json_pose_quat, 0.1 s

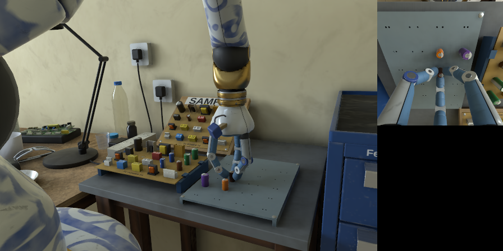R 531 -35 24, -1 0 -100, 49 87 0, 11, tips 0 -13 147, 12 7 147, -12 7 147. Base. Camera -13 -245 277, 84 49 -24, 49 -87 -5
{"arm": {"position": [0.531, -0.035, 0.024], "rotation": [0.003, -0.254, -0.967, 0.001], "gripper": 0.011, "thumb": [0.000, -0.013, 0.147], "index": [0.012, 0.007, 0.147], "middle": [-0.012, 0.007, 0.147]}, "base": [0.000, 0.000, 0.000]}

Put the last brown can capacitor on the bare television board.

{"arm": {"rotation": [0.002, -0.254, -0.967, 0.001], "gripper": 0.000, "thumb": [0.000, -0.012, 0.147], "index": [0.011, 0.006, 0.147], "middle": [-0.011, 0.006, 0.147]}}
